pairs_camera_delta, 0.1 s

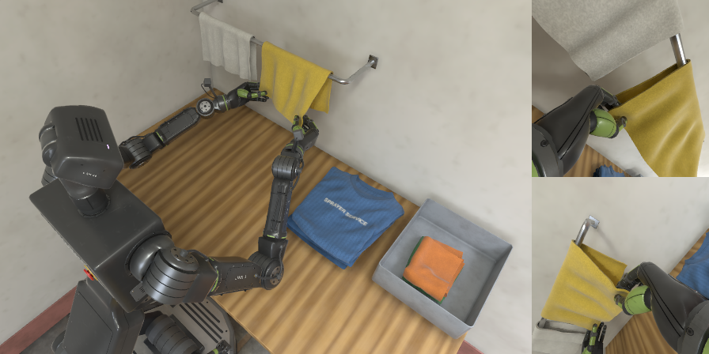R 105 -188 1157, -27 -75 61, 94 -7 33, 0, tips 14 43 122, 21 56 125, 4 55 124, -13 52 122, -28 54 109. L -4 -306 1310, 94 14 -32, -32 72 -61, 0, tips 16 -44 122, 21 -58 125, 4 -57 124, -12 -54 122, -28 -56 110. Base. Camera 1924, 0 -65 -76

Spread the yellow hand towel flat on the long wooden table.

R: position x=+0 y=+0 z=+0 thumb thumb_x=+3 thumb_y=+13 thumb_z=-6 index index_x=-1 index_y=-10 index_z=-4 middle middle_x=+0 middle_y=-4 middle_z=-2 ring ring_x=+0 ring_y=+0 ring_z=+0 little little_x=+0 little_y=+0 little_z=+0 | L: position x=+0 y=+0 z=+0 thumb thumb_x=+1 thumb_y=-12 thumb_z=-5 index index_x=-1 index_y=+11 index_z=-4 middle middle_x=+0 middle_y=+2 middle_z=-1 ring ring_x=+0 ring_y=-1 ring_z=+0 little little_x=+0 little_y=+0 little_z=+0 | base forward=+0 left=+0 turn_left=+0.0
